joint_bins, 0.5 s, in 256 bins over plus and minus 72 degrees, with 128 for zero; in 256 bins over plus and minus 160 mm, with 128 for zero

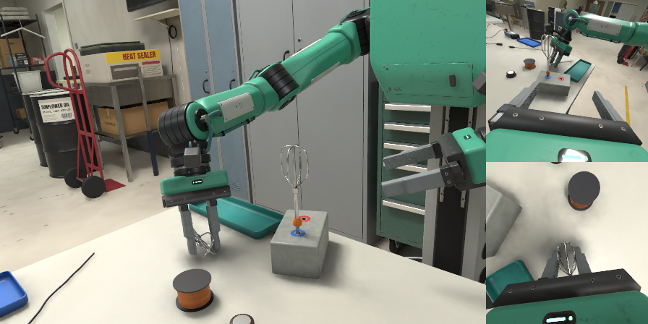R joints 71 -3 -57 30 -115 74 -52, 820 8 20, 13 32 -94, 97 -23 5, 31. L joints 23 57 -29 113 -83 35 -37, 596 215 134, 52 -79 -32, -83 -55 0, 108. Torso joints 591. Camera 1069 521 329, -53 -79 -29, -81 58 -9

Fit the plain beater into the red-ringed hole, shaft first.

126 136 136 150 126 135 138 0 128 128 128 128 128 128 128 251 129
